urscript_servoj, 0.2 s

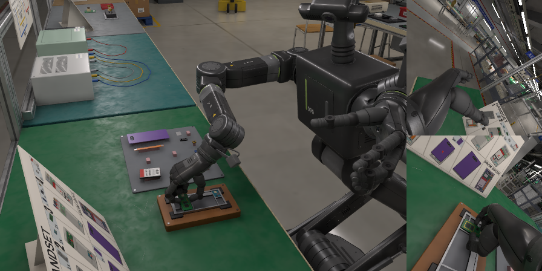R joints 98 -1 -95 82 47 -80 89, 564 121 20, 9 2 -100, 100 1 9, 11, tips 17 28 107, 17 64 108, 6 43 68, -10 41 61, -21 40 55. L joints 17 76 46 133 41 -95 133, 417 495 381, 99 -6 -15, -4 -99 11, 96, tips 15 12 123, 21 -106 124, 4 -106 125, -13 -107 122, -28 -104 102. Torso joints 179. Base. Camera 752 903 665, -26 -84 -48, -96 30 0
servoj([1.7176, -0.0177, -1.6665, 1.4334, 0.8163, -1.3973, 1.5518]) # right
rq_move(226) # right
set_thumb([0.017, 0.028, 0.107]) # right
set_index([0.017, 0.064, 0.108]) # right
set_middle([0.006, 0.043, 0.068]) # right
set_ring([-0.010, 0.041, 0.061]) # right
set_little([-0.021, 0.040, 0.055]) # right
servoj([0.2929, 1.3268, 0.7948, 2.3251, 0.7211, -1.6579, 2.3267]) # left
rq_move(0) # left
set_thumb([0.015, 0.012, 0.123]) # left
set_index([0.021, -0.106, 0.124]) # left
set_middle([0.004, -0.106, 0.125]) # left
set_ring([-0.013, -0.107, 0.122]) # left
set_little([-0.028, -0.104, 0.102]) # left
set_torso([0.179])
set_base([0.000, 0.000, 0.0000])

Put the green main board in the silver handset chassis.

servoj([1.7147, -0.0233, -1.6677, 1.4338, 0.8135, -1.4009, 1.5573]) # right
rq_move(233) # right
set_thumb([0.017, 0.029, 0.106]) # right
set_index([0.018, 0.061, 0.107]) # right
set_middle([0.006, 0.043, 0.069]) # right
set_little([-0.021, 0.040, 0.054]) # right
set_base([0.000, 0.000, -0.0001])
